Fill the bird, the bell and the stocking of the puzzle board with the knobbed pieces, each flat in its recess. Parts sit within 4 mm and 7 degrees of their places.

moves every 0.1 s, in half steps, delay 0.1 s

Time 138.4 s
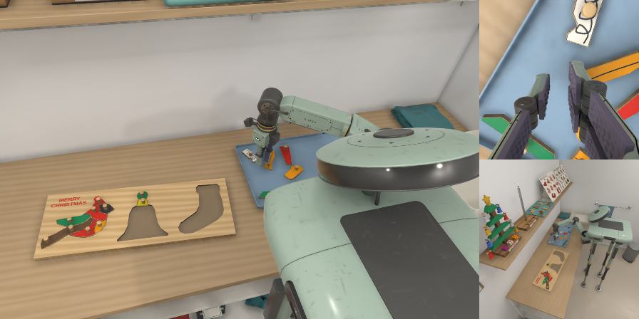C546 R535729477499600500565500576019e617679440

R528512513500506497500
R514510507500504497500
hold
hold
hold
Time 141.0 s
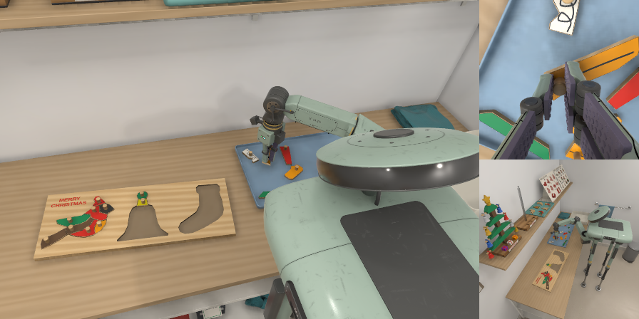C546 R534727475500600501565500576011e616677440

R423492443500486500500
R412494434500484500500
R408494429498484501500
R404494427498482501500e424488541
R401496427498482501500e412490540
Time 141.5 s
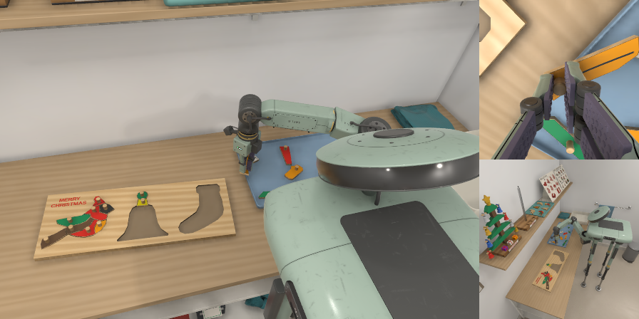C546 R507724456500600501552499585011e600672449

R404498427498482501500
R407498428500484500500
R405498429500484500500
R405502429498484501500
R403504426498482501500
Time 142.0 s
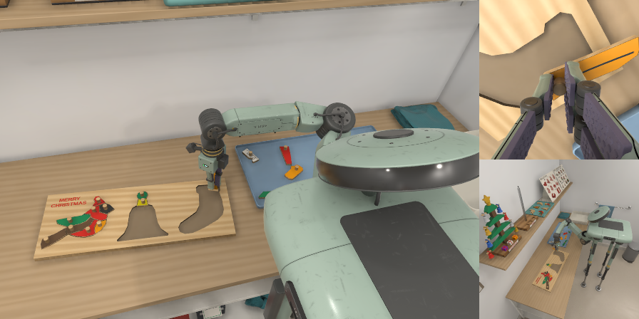C546 R484724438501600500539499592011e572668456

R404504427500482503500e383502507
R402504429500482503500e378530509
R404506427500484503500e380532500
R411508432500484500500
R419508438500486500500
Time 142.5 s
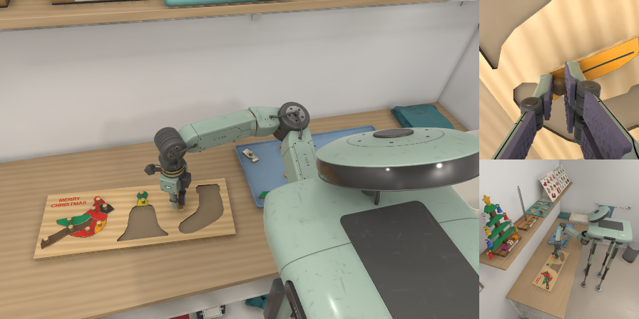C546 R458726418501600500524499597011e539671456

R431508449500488503500
R446510463500490503500
R466510477
R481508487500496500500
R493504495
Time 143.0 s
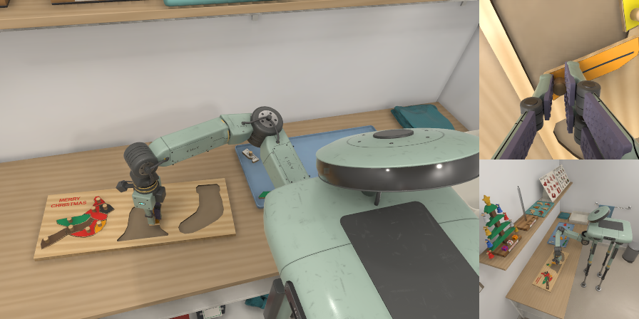C546 R445728409500600500516500599011e525672451

hold
hold
R500502500
R500508500
R500512500501498502500
R500512500
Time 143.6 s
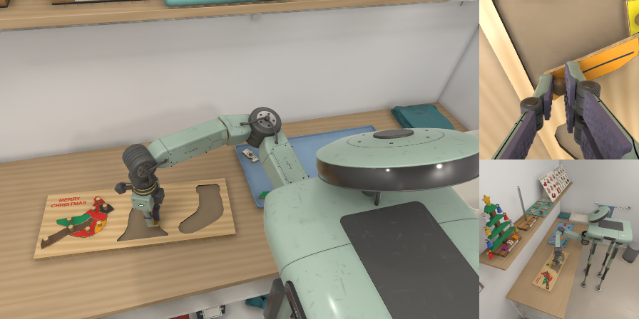C546 R445730409500600500516500599011e524673451

R500510500500498500500
R500510500
R500512500
R500512500
R500510500
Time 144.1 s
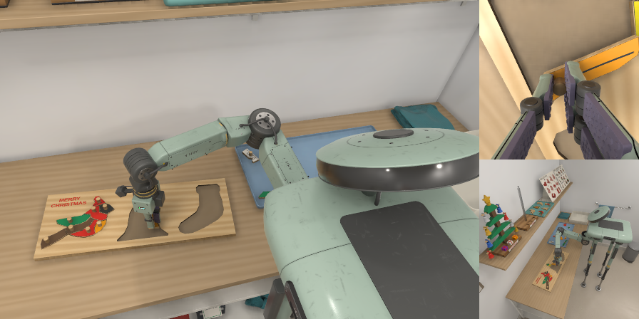C546 R445733409500600501514499599011e524674452

R501510502
R501508504500498500500
R502506506500496500500
hold
hold
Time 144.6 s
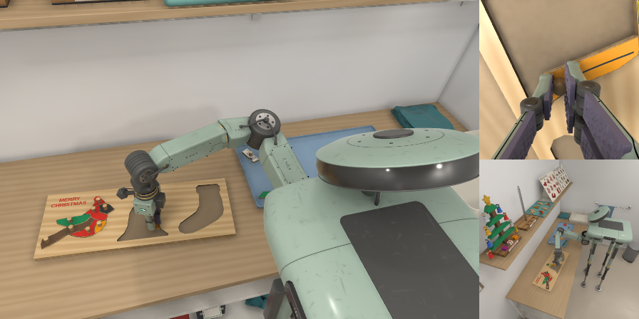C546 R446735409500600501512499599011e525675452

hold
R500500500500500500510
R500500500500500500508
hold
hold
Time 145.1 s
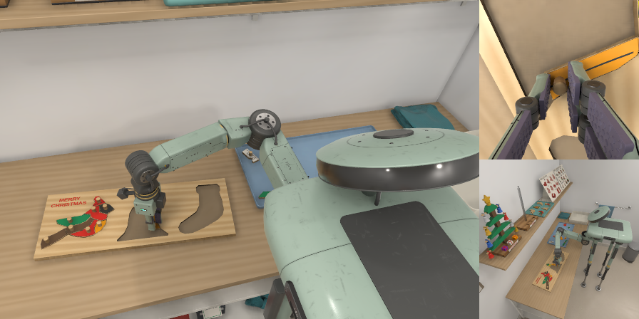C546 R446735409500600501512499599019e525675452

R500490500
R500472500
R503464503
R505472506500504500500
R516484512500510500500
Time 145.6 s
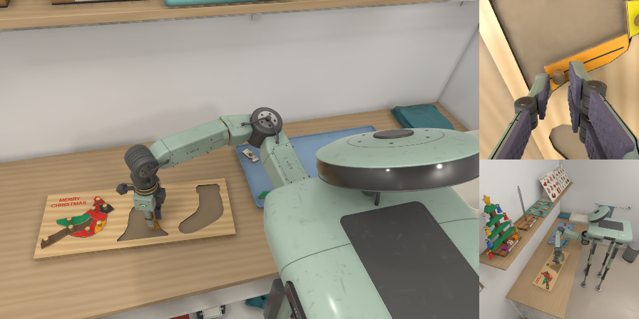C546 R446728410500600501515499599019e526672452

R530492525500520500500
R549496540500532500500
R566496557500544500500
R579494566498552501500e599494522
R588494572497558500500
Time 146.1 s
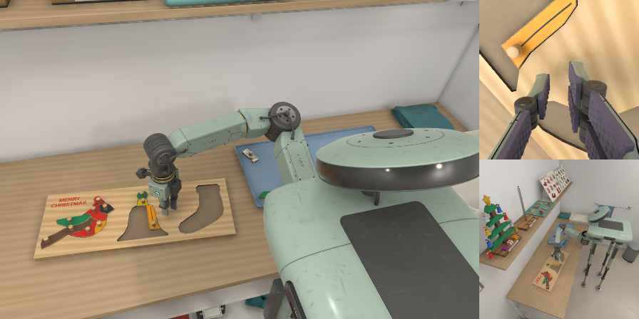C546 R461727422499600501545500589019e545670457

R592496577499560498500
R593496578500562497500
R592496577500560497500
R594496580500562500500e610498486
R590498575500560500500e600528492
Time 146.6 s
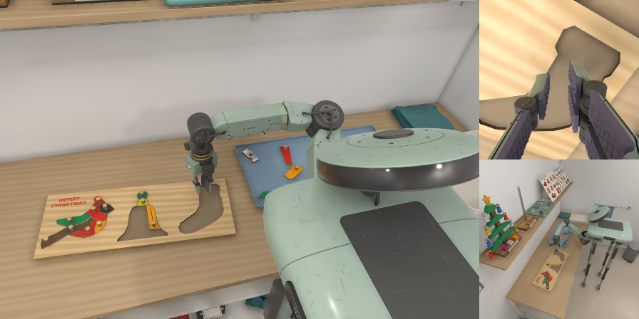C546 R486726443499600500587501550019e576668456

R590498575500560497500e591532489
R592500577500560497500
R592500577500562500500
R593502578500562500500
R593502578502562499500
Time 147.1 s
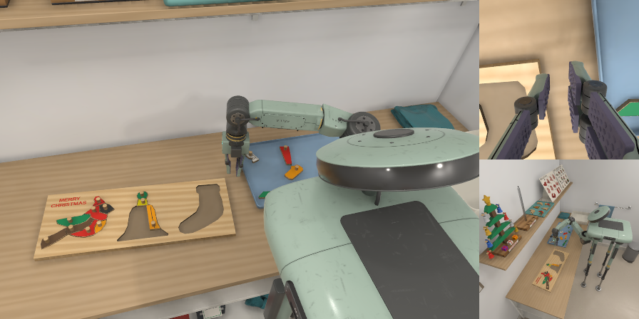C546 R511726464499600500600501494019e601672449

R593504578500562497500
R593504578500562500500
R592504577500560500500
R593504578502562499500e537504473
R589506576502560499500
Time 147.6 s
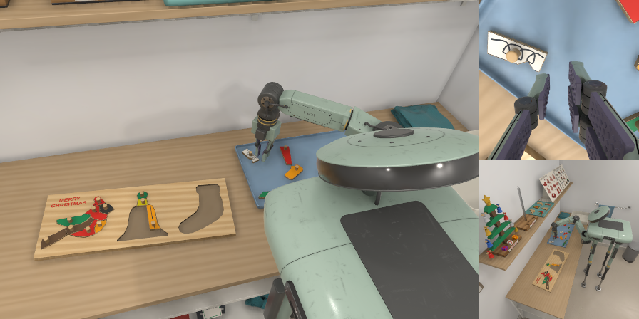C546 R536727485499600500580501440019e615672439

R586510573502556499500
R575510561502548499500
R559510549500540500500
R539510535500526500500
R525512523502516499500
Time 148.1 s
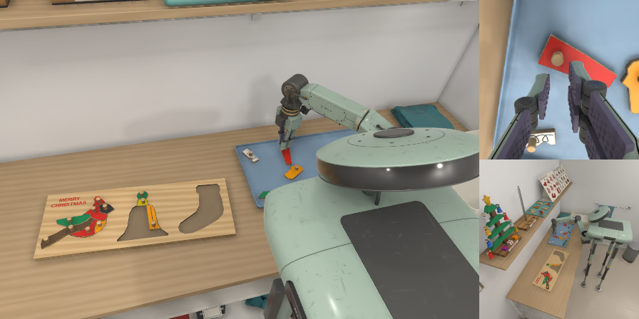C546 R555729500499600500549500413019e619673436

R511510509502508499500
hold
hold
hold
hold
R500518500
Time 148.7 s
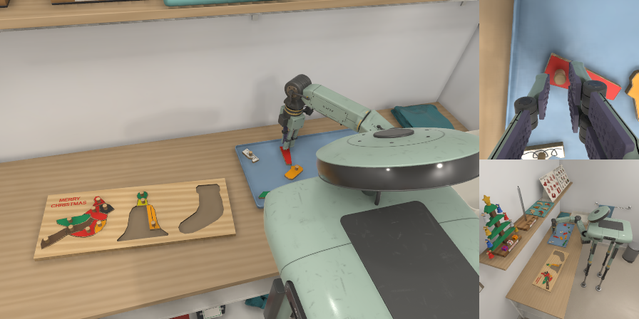C546 R556731501500600500545501411019e619673436

R500532500
R500530500
R500518500
R500508500
hold
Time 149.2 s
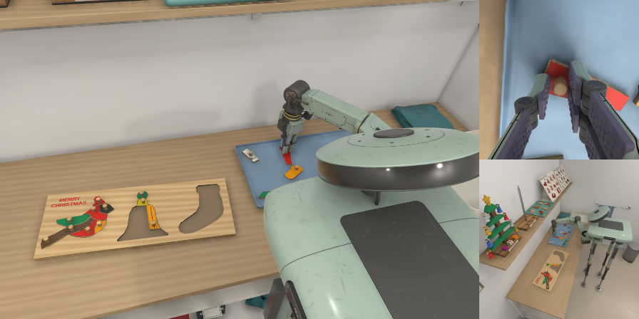C546 R556736501500600500546501411019e620676436

hold
R500504500500500500489
hold
hold
hold
hold
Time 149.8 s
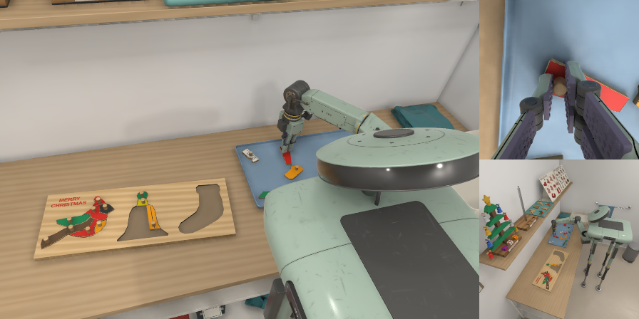C546 R556736501500600500546500411011e620676437

hold
R498492501
R498474501
R499460498
R495460494500496500500
R484466488500486500500
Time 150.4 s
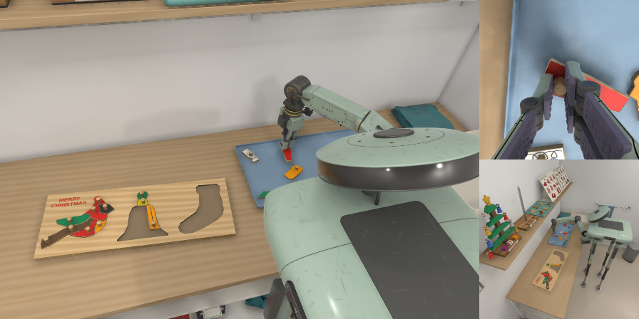C546 R555729501500600501548501412011e619673436

R468476475500474500500
R449486460499460498500
R430492445499446498500
R414494432500434500500e479508521
R407494428500426500500
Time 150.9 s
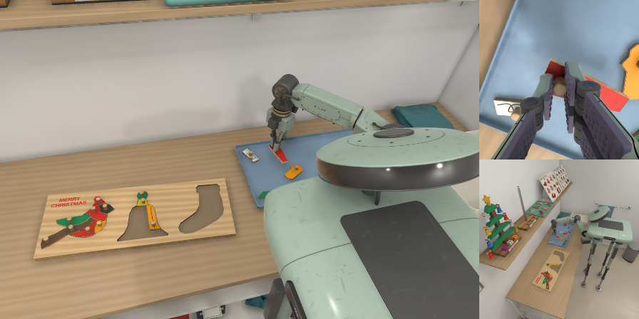C546 R540726489500600501579500438011e615671439

R400496423498422501500
R401496422498424501500
R401496422498422501500
R400496423500422500500
R403498423500424500500
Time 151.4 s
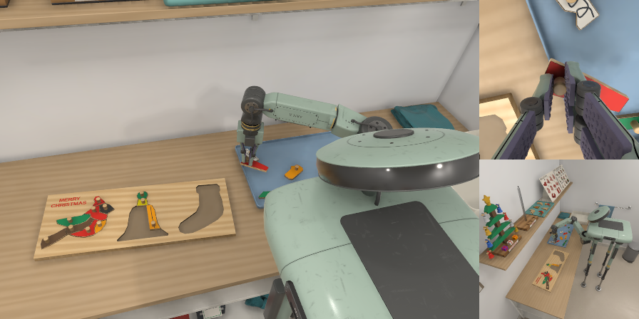C546 R513724468500600501600500507011e601672449

R399498421498420501500
R400500423498422501500e405514541
R399500421500422500500e397514537
R401502422500422500500
R400502420498422501500
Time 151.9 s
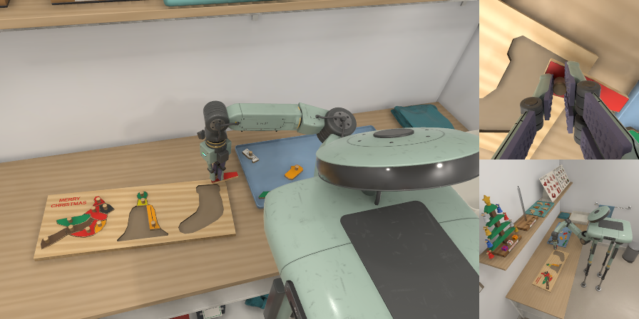C546 R483724444501600501562499578011e574674459

R400504423498424501500
R399504421500422500500
R400504423501422502500
R400504423500422503500
R404506425498422501500
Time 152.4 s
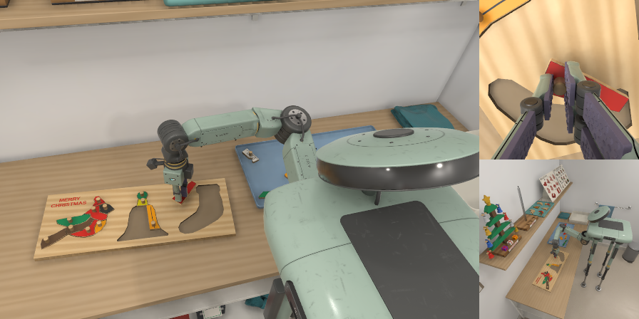C546 R456725423500600500494500600011e541677458

R408508429500428500500
R419508438500438503500
R435510451500450503500
R457510469500466503500
R473508481500480500500
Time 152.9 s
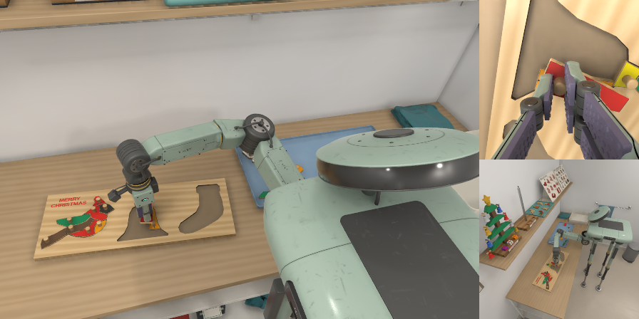C546 R439728409500600500450500586011e518680451

R488506492500490500500
hold
hold
hold
R500502500
R500506500500498500500e500512503
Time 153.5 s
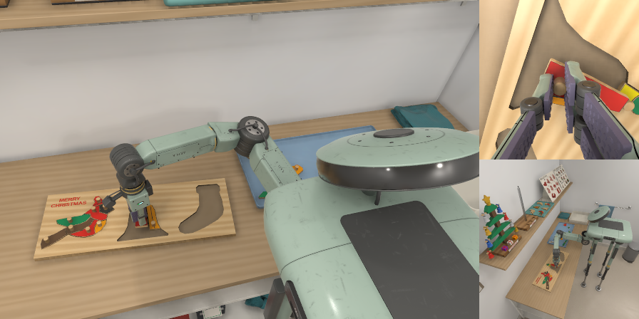C546 R437729408500600500446500584011e516680450

R500510500
R500512500500498500500
R500512500500498500500
R498512501
R498512501
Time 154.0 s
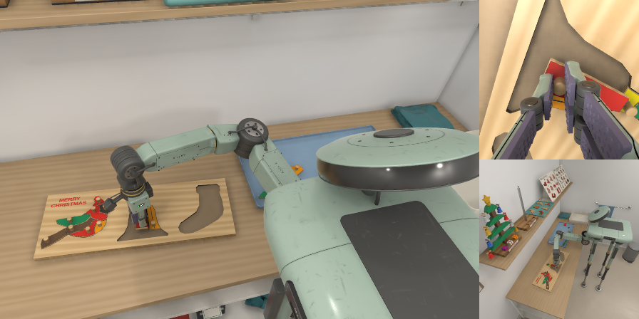C546 R437732408500600500444500583011e516683450

R500510500
R500510500
R500510500
R503508503
R504506505500502500500
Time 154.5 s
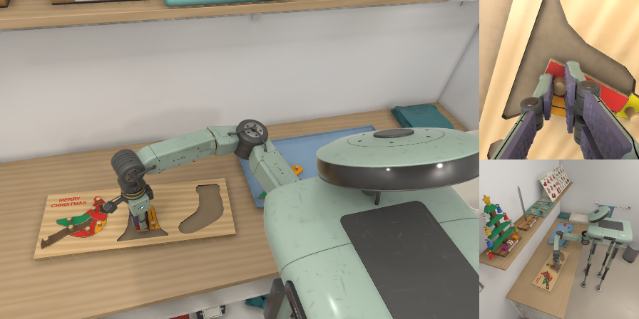C546 R437734408500600500444500583011e517684451

hold
hold
hold
R500500500500500500510
R500500500500500500508
hold
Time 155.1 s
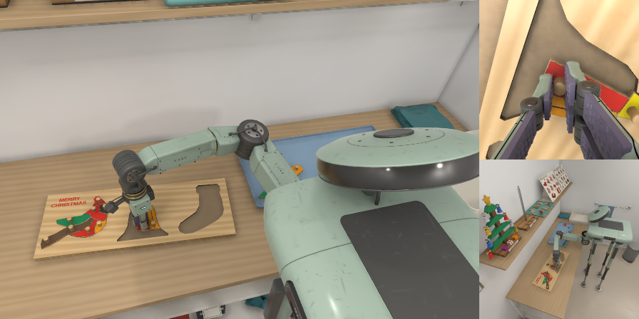C546 R438735409500600500445500584014e517684451

hold
hold
hold
R500490500
R500472500
R503464500500502500500
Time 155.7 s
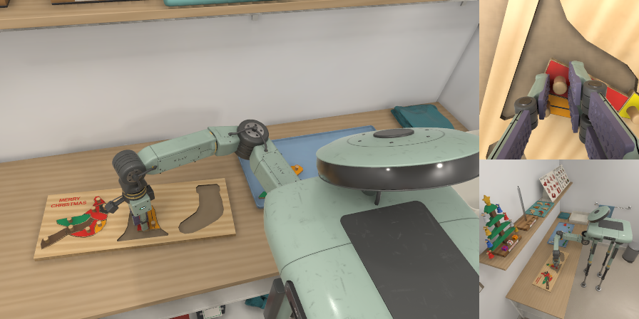C546 R438733409500600500445500584019e517683451

R508472503500504500500
R521484508500510500500
R536490514500520500500
R557494519500532500500
R578496528500544500500
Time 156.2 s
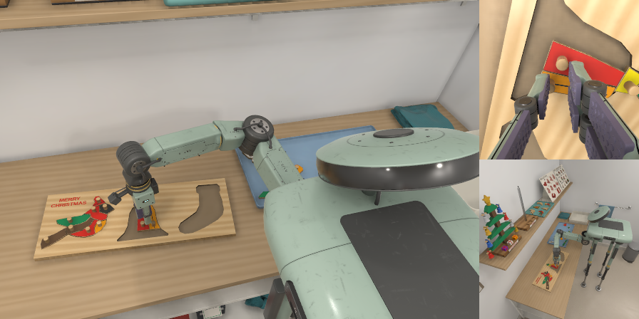C546 R446727412500600500459499591019e525680454

R593494533500552500500
R604494536500558500500
R611494538499562498500
R612494540499564498500e621494513
R614496538499564498500
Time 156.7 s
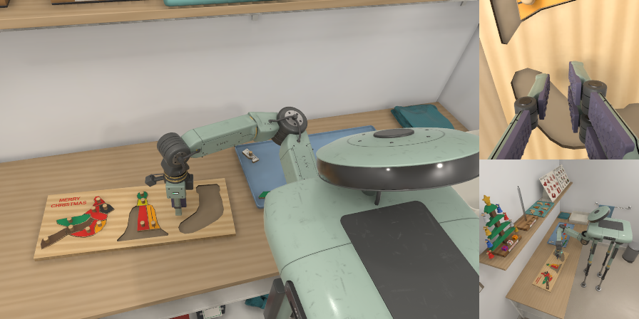C546 R471726421499600501506500600019e555676460

R611498538499562498500
R612500540499562498500
R611500538499562498500
R614502538499564498500
R611504538499562498500e626508450
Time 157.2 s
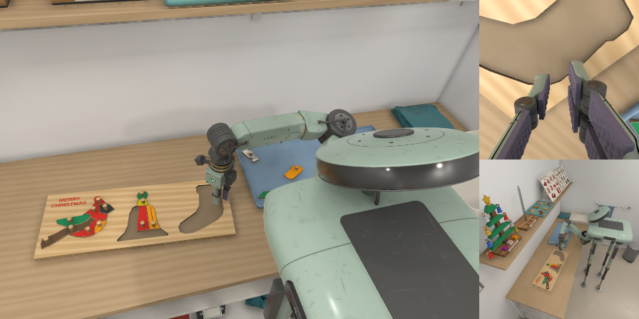C546 R501726431499600500561501580019e592676454

R614504541500564497500e626512440
R614506541500564497500
R611506538499562498500
R604508536499558498500
R590510533500550497500
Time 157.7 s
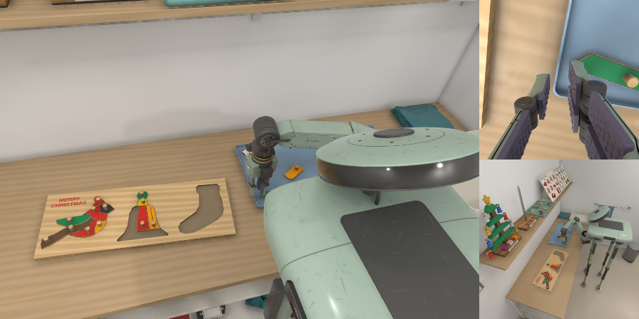C546 R531727441499600500594501533019e624680434

R573512526500540497500
R550512517500528500500
R529512512500518500500
R514510507
R504504502502502499500
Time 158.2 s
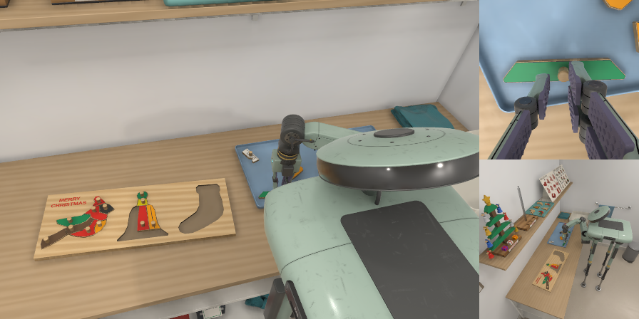C546 R546731446499600500600501504019e633682423

hold
R500500500
hold
R500510500
R500526500
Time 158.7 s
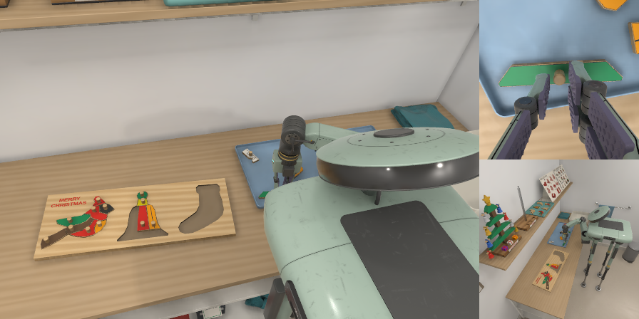C546 R546731446500600501600500504019e633682423

R500532500e501522504
R500524500
R500512500
R500504500
R500504500
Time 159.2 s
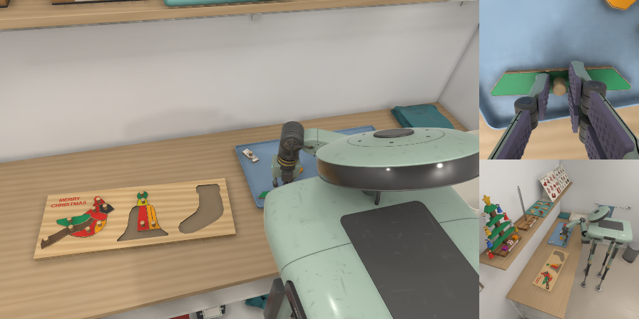C546 R546736446500600501600500504019e634685424

hold
hold
R500504500500500500491
R500504500500500500491
R500504500500500500490
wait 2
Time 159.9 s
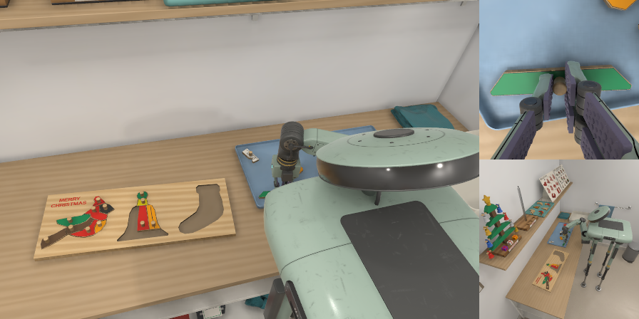C546 R547736446500600501600500504011e633685424

hold
R500492500
R500476500
R497462500
R492460497
R481468490
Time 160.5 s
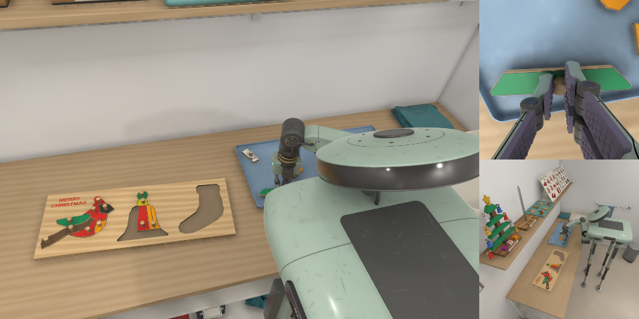C546 R546731446500600501600500504011e632682424

R466476485
R443484478498498501500
R421490468
R405494461500498500500
R395494457500498500500e399458570
